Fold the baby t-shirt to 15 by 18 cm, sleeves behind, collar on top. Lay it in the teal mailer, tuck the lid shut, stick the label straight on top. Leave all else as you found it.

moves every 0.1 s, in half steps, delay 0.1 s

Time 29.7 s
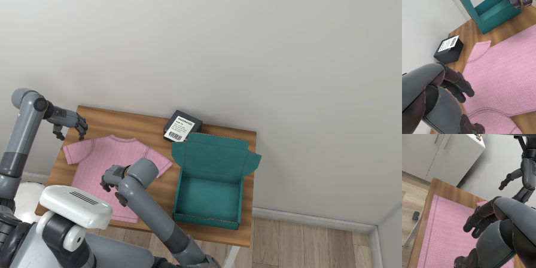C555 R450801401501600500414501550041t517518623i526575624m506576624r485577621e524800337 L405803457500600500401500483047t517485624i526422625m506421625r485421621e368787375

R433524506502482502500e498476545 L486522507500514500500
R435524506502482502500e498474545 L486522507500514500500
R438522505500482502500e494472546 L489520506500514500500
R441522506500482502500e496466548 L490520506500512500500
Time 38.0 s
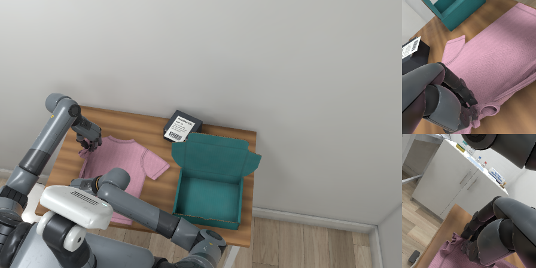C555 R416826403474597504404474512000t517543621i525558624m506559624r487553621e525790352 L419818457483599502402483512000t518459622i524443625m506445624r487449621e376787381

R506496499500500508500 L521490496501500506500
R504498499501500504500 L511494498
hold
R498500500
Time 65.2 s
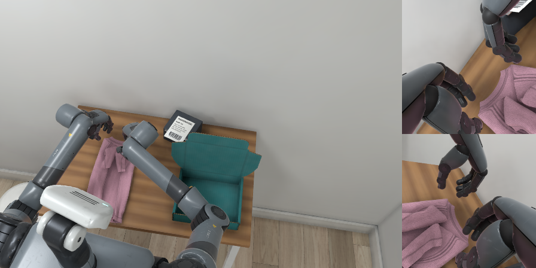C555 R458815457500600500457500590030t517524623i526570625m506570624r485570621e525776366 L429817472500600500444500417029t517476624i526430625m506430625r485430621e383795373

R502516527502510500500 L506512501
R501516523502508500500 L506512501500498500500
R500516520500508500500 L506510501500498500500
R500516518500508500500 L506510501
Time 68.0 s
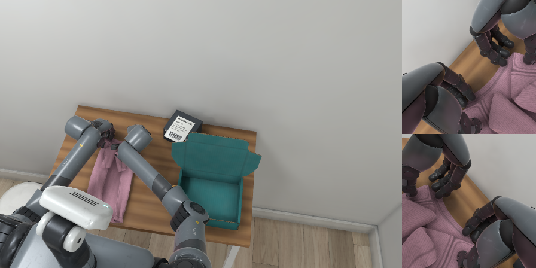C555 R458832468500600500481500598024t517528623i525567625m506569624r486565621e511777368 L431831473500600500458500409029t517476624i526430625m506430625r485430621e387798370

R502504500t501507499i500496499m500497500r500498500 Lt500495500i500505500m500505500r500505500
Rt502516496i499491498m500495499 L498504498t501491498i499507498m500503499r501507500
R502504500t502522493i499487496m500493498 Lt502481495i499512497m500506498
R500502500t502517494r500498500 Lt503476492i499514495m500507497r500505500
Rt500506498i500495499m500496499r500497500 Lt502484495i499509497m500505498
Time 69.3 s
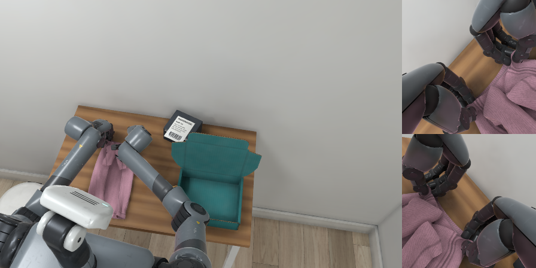C555 R458832468500600500481500598000t518543620i525558623m506558623r487557621e512777368 L431831473500600500458500409000t518457620i525442624m506441623r487443621e387798369

Rt500503499i500496499m500499500 Lt500495499
Rt501507497i499493498m500497499r500499500 Lt501490496i499510497m500504499r500502500
Rt502517493i499488495m500494498r500499500 Lt502483493i499514495m500506498
Rt502518492i499487495 Lt502482492m500507498
Li499515495r500501500
Rt502518492i499486495m500495498r500499500 Lt502482491i499515494r500502500
Rm500494498 Lt502481491i499516494m500507497
Rr500498500 Lr500502500
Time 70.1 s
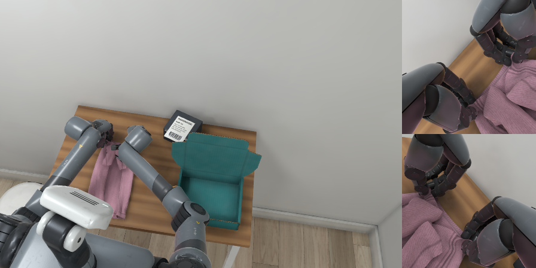C555 R458832468500600500480500598000t517544621i524558624m506557624r487554621e511777367 L431831473500600500458500409000t517457621i524443624m506444624r487447621e387798369

Rt503519491i499485494
R500498498502500498500m500493497 L499498496t503480491i499516493
R501492494 L497492493502500500500m500507497
R500486490504500501500 L498486491504500501500r500501500
R501482488506502501500i499484494 L499482487506500499500
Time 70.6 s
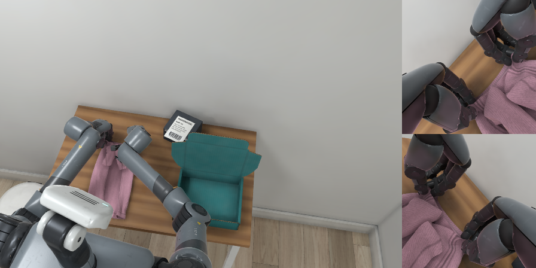C555 R458830467500600502480498598000t517544621i524558624m506556624r487553621e513779366 L430829471500600502458501409000t517457621i524443625m506444624r487448621e386799368

R499478485506500499500 L499480485506500499500
R499478484505500497500r500499500 L497478485506500499500
R499476484506500499500 L496476483506500499500
R498474481506500499500t503520491e524506491 L496474479506500499500
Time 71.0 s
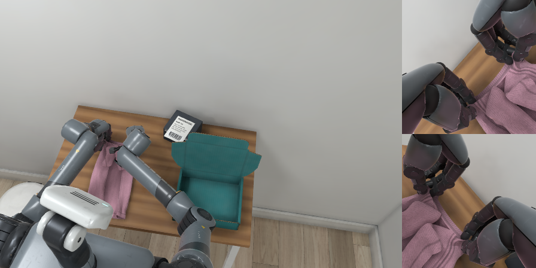C555 R458825463501600507481493598000t517544621i524557624m506556624r487552621e517781364 L430824468501600507458506409000t517457621i524443625m506444624r487449621e385801364

R499474477506500499500 L497474477506500499500i499517493
R497472475508500500500 L497472475508500500500
R500472473509500498500m500493497 L497472475508500500500
R498472473509500498500 L498472473508500500500t503480490
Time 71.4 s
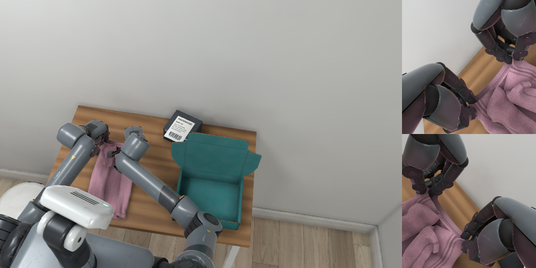C555 R458819458502599513481488597000t517544621i524558624m506557624r487552621e522783361 L429818463501599513458512410000t517457621i524443625m506444624r487449621e382802358

R498474473508500500500 L496472472509500498500m500507497
R498474471506500499500 L496474471507500497500
R498474471507500497500 L496474471506500499500
R496474471509500498500 L498474471508500500500
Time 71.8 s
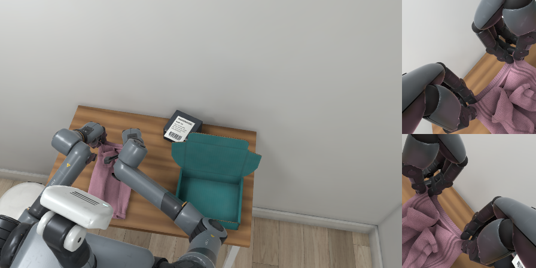C555 R457814453502598518481482597000t517544621i524558624m506556624r487552621e525785358 L428813458502598518458518411000t517457621i524443625m506444624r487449621e381804354

R496476472506500499500 L498476473508500500500
R497478475506500499500 L497480475506500499500
R499482477506500499500 L497482477504500499500
R498486479504500499500 L496484479504500499500
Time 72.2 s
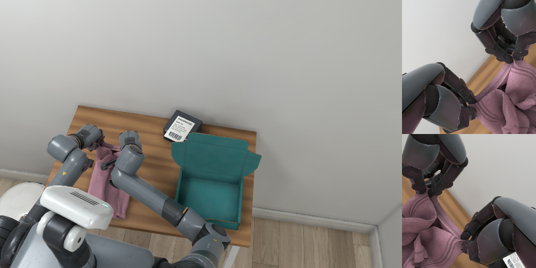C555 R456809447503597524480477595000t517544621i524558624m506556624r487552621e527787355 L428808452503597524458523412000t517457621i524443625m506444624r487449621e379804348

R499490485 L497488487
R499496494 L499496496
L500500500
hold
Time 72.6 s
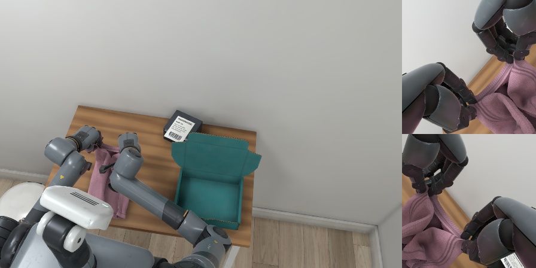C555 R456807444503597525480476595000t517544621i524558624m506556624r487552621e528788354 L427806449503597526459525412000t517457621i524443625m506444624r487449621e378805345

hold
hold
hold
hold
hold
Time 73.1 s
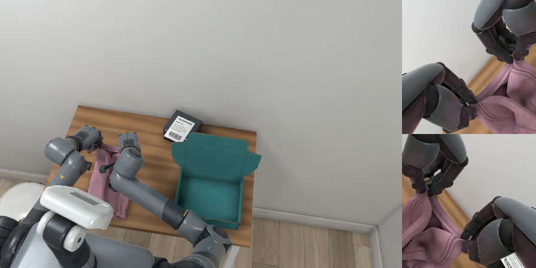C555 R456807445503597525480476595000t517544621i524558624m506556624r487552621e528788354 L427806450503597525459524412000t517457621i524443625m506444624r487449621e378805345

hold
hold
hold
hold
hold
Rr500499500
hold
hold
hold
hold
hold
hold
hold
hold
hold
hold
hold
hold
Ri499484494
hold
Rt503520490
Rt503521490i499484493m500492497
hold
hold
Ri499484493
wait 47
R499494494502500500500 L499494494502500500500
R499488485504500501500 L499488485504500501500
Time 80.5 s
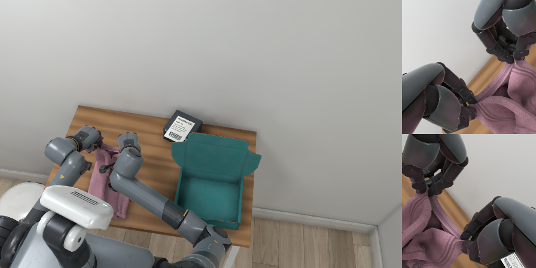C555 R456807444503597525480476595000t517543621i524557624m506556624r487551621e528788354 L427806449503597526459525412000t517457621i524443625m506444624r487449621e378805345

R498486479504500499500e509498496 L498486481
R498486479504500499500 L496486479504500499500
R496486479504500499500 L497486477506500499500
R497488475504500499500 L497488475506500499500
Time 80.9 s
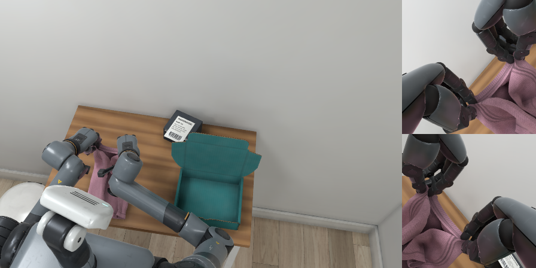C555 R456803440504596529480472594000t517543621i524557624m506556624r487551621e530788352 L427802445503595530459528414000t517457621i524443625m506444624r487449621e377805340

R498490471506500499500 L498490473506500499500
R496492471508500500500 L497492469506500499500
R497494469509500498500 L497494467506500499500
R497498467509500498500 L495498468508500500500
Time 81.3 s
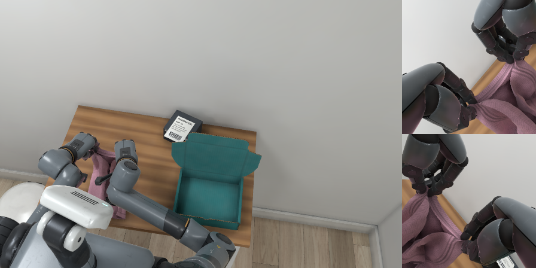C555 R455801433504594535480467592000t517543621i524557624m506556624r487551621e532790348 L426800438504594534459533415000t517456621i524443625m506444624r487449621e376805332

R496506464511500498500 L495506466511500498500
R496510464511502498500 L498510463513500499500
R496516462513500499500 L496514460513500499500
R496520460515500499500e517510471 L496520460513500499500
